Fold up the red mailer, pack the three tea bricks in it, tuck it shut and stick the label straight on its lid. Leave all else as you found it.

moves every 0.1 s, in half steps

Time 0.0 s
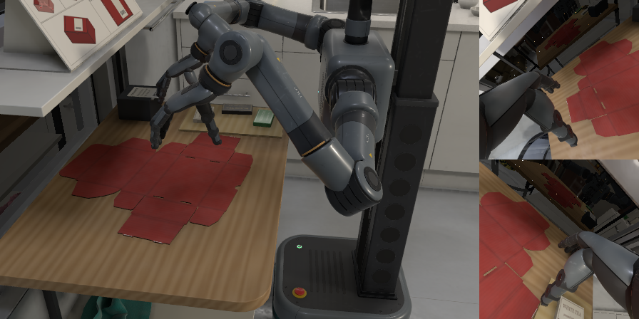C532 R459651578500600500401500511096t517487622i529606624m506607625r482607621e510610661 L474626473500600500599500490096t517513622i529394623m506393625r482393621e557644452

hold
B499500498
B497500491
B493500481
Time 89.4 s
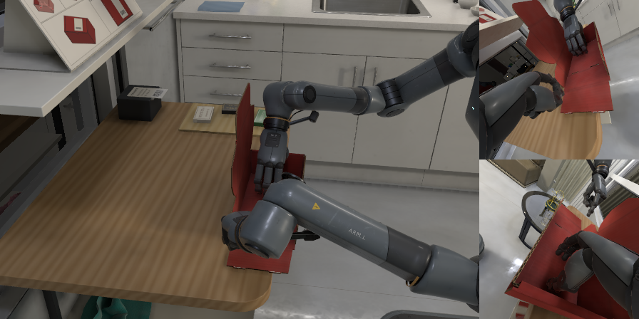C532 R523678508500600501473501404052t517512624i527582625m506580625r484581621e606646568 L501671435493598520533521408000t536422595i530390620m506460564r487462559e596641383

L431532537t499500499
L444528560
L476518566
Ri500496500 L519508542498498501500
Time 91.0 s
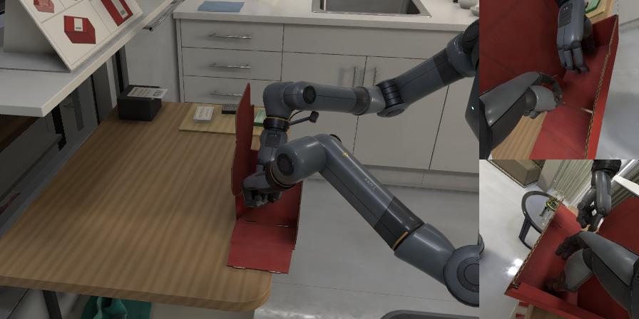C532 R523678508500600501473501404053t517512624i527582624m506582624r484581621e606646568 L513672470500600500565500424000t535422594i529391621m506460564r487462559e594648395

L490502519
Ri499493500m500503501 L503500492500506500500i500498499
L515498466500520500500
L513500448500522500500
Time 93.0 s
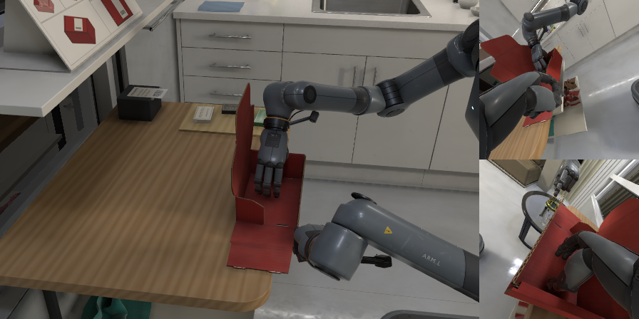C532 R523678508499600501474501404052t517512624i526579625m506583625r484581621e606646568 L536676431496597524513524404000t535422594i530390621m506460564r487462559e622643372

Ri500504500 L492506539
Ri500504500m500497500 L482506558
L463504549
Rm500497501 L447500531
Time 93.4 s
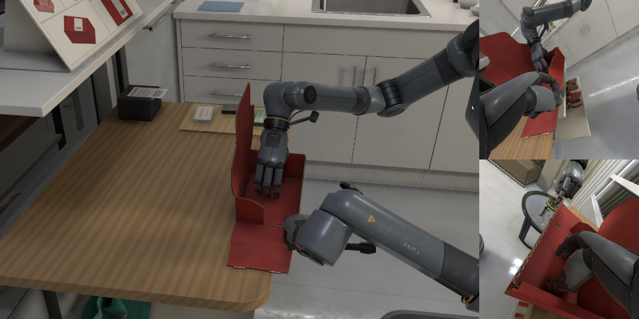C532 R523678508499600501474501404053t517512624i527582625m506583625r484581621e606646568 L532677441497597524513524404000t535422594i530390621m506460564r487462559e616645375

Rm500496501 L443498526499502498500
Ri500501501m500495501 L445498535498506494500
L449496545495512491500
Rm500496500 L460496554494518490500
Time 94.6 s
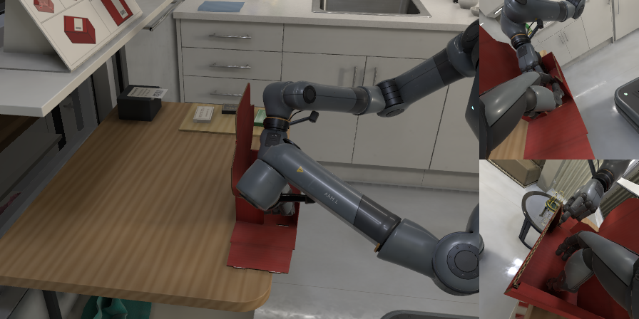C532 R523678508500600501473501404052t517512624i527582625m506580625r484581621e606646568 L525675466518598510490512401000t535422594i530390620m506460564r487462559e586641394

L486502493502500499500
L465500478503494503500
L465502464507488508500
Ri500497500 L475504453508484509500
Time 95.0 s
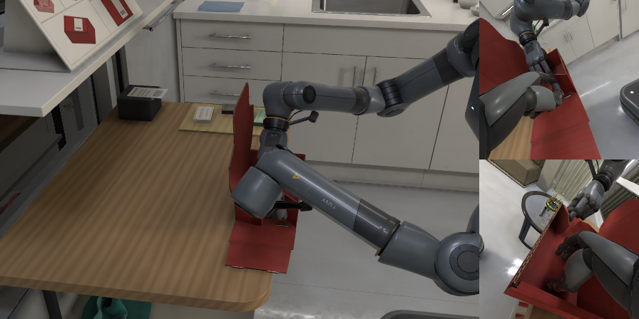C532 R523678508500600501473501404052t517512624i527582625m506580624r484581621e606646568 L519675462515598514494515401000t535422594i530389620m506460564r487463559e586640393

Rm500499500 L491506447509480511500
Rm500501500 L502506445511476512500i500501501
Ri500497500 L513510446513474512500
Ri500496500 L519514449518472511500
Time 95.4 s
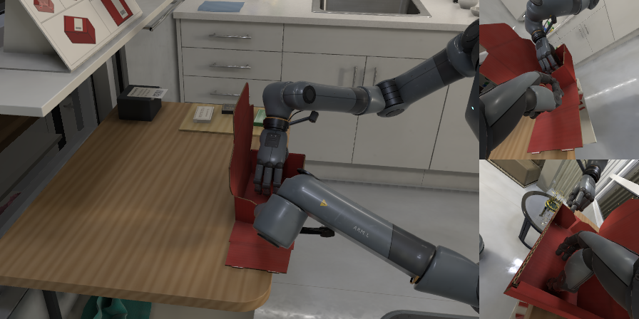C532 R523678508500600501473501404052t517512624i527582624m506580624r484581621e606646568 L520676449501597525512525404000t535422594i530389621m506460564r487463559e599644384

L522516452519472510500i500501500
L524518455519472510500
Rm500502501 L525520459522476510500
Ri499495500 L525522465525478510500
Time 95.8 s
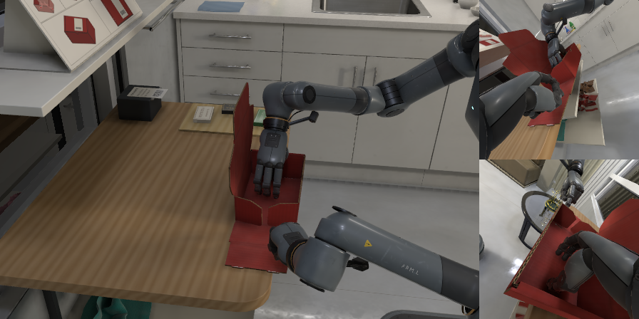C532 R523678508500600501473501404052t517512624i527582624m506580624r484581621e606646568 L525680440488591540527542413000t535422594i530390621m506460564r487463559e618649379

L525526470528482510500
L526530475529484512500
L526530478530486513500
Ri499494501m500503501 L525528480530486513500
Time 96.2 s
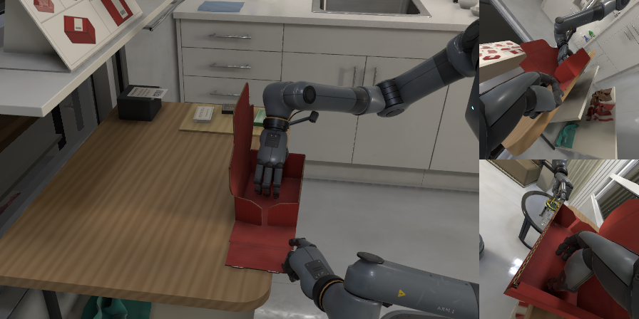C532 R523678508500600501473501404052t517512624i527582624m506580624r484581621e606646568 L530685434474578556532562429000t535422594i530390621m506460564r487463559e634656383

L528528486530486513500
L526530490528486513500
Ri499494500 L523534496528484513500
Rm500502500 L514542501527484516500
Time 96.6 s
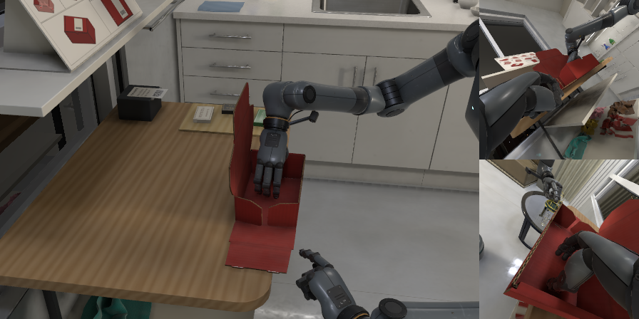C532 R523678508500600501473501404052t517512624i527582625m506581625r484581621e606646568 L536692433459561568532579448000t535422594i530390621m506460564r487463559e645661393

Ri499494499 L504556507525482516500
L496556511520482514500
L495534510511490506500
Ri499494500
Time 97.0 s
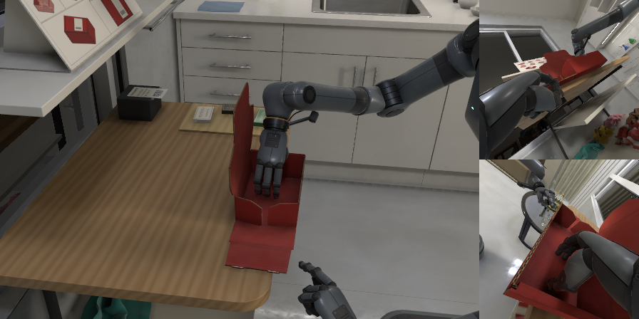C532 R523678508500600501473501404052t517512624i527581625m506582624r484581621e606646568 L535700434447548570529588461000t535422594i530390621m506460564r487463559e645666405

Ri499493500 L498502501500500500500
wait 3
Rm500501501
L498500501
L500498500
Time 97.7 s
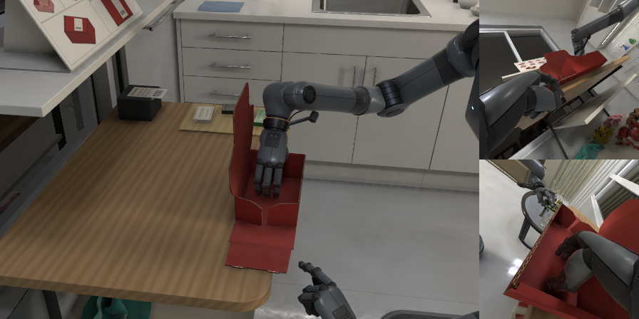C532 R523678508500600501473501404052t517512624i527581625m506581625r484581621e606646568 L535700435447548570529588461000t535422594i530390621m506460564r487463559e645666405

hold
L498500501
hold
hold
L483502505
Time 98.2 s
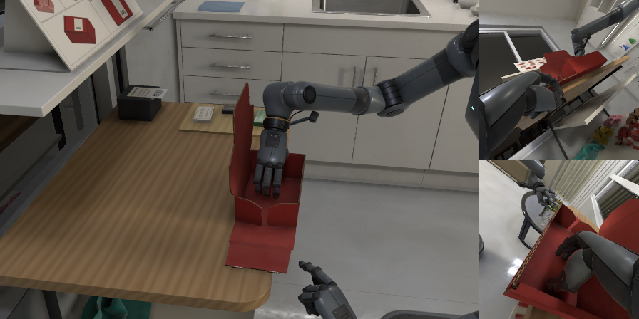C532 R523678508500600501473501404052t517512624i527581625m506581625r484581621e606646568 L535700435447548570529588461000t535422594i530390621m506460564r487463559e645666405

R502518509i499493499 L460502506500502500500
Rm500501500 L450500507
L454494506
Rm500500501 L469478501495502497500e480494480
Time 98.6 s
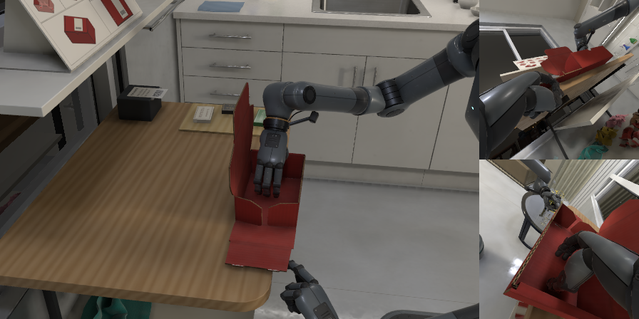C532 R523678508500600501473501404051t517512624i526578624m506582624r484581621e606646568 L527699436448548571529588461000t535422594i530390621m506460564r487463559e636666405

Ri500497500 L485460495488506492500
L495450491482514489500
Ri500498501 L496446493481520487500
L493444495478522487500
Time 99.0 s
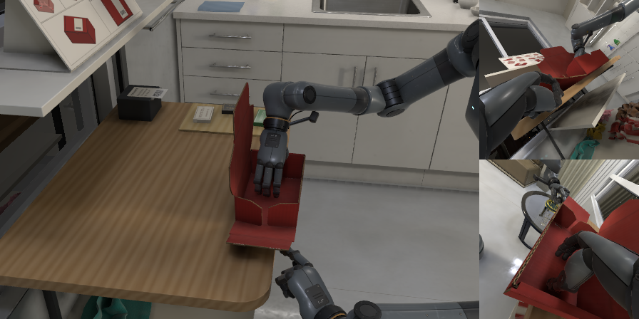C532 R523678508499600501473501404051t517512624i526578624m506582624r484581621e606646568 L525690434459560569530580449000t535422594i529391621m506460564r487463559e635663395

Ri500499501 L490448501475522487500
Ri500499500m500499501 L486450505475524487500i500498499
L483450507477526489500
R502520506i499500500 L481452512476526491500
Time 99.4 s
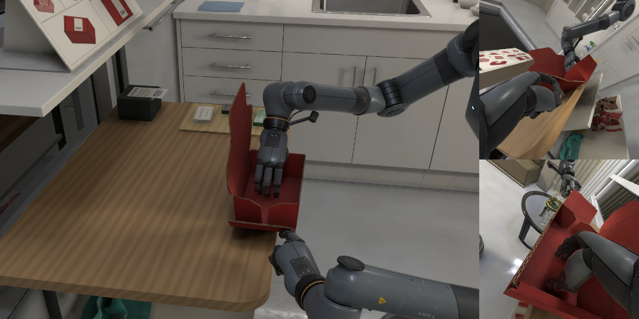C532 R523678508500600501473501404051t517512624i526578625m506582625r484581621e606646568 L523677434479576561524564428000t535422594i529391621m506460564r487463559e625655384

Ri500501500 L478454517476524491500
L474456522476524494500i500497499
Ri500502501 L474454525476526494500
L482470519483518496500
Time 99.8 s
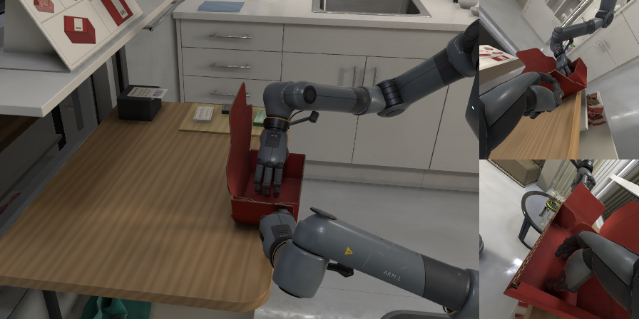C532 R523678508499600501473501404051t517512624i526578625m506582625r484581621e606646568 L519669438491586550514551415000t535422594i529390621m506460564r487463559e610647380

Ri500503501 L489488509493508498500
Ri500503500m500498500 L497500503
Ri500504500
Li500501500
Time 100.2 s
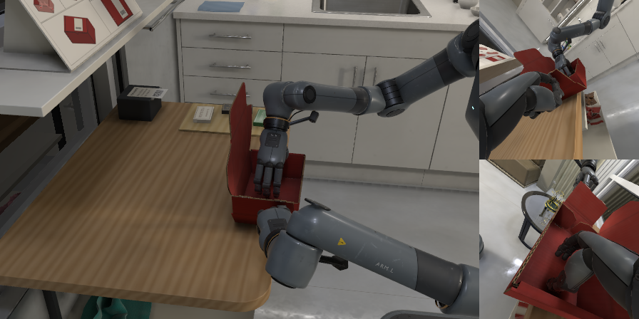C532 R523678508499600501473501404051t517512624i526579625m506582625r484581621e606646568 L518667439494588548511548413000t535422594i530390620m506460564r487463559e607646381

Lt500504504m500501502
Ri500505500 Lt498521520i500501501m500501517r500502508
Rm500497500 Lt493549530i500501502m500483545r501498534
Ri500505500 Lt487573524i499505503m500455555r498469557
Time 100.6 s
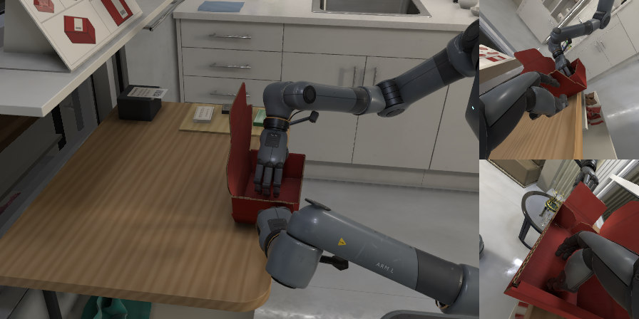C532 R523678508499600501473501404051t517512624i526579624m506582624r484581621e606646568 L518667439493587548511549413015t531455620i529392622m506455599r488465583e607646381

R502518506i500506500 Lt485565510i500503502m500436539r495433550
Lt488545497i500500501m500450514r495441526
Rm500496501 Lr497466504
Ri500506501 Li500498499m500491499r499485498
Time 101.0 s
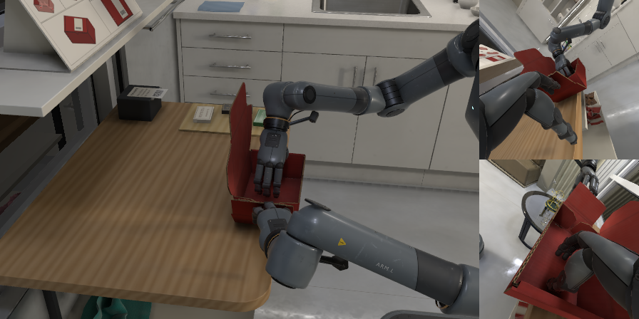C532 R523678508499600501473501404052t517512624i527580624m506582624r484581621e606646568 L518667439494587548511549413096t517510623i529396624m506397625r483402623e607646381

Ri500506501 Lm500495499r499491498
Lt500501500
Rm500495500 Lm500496500
Lm500497500r500499500
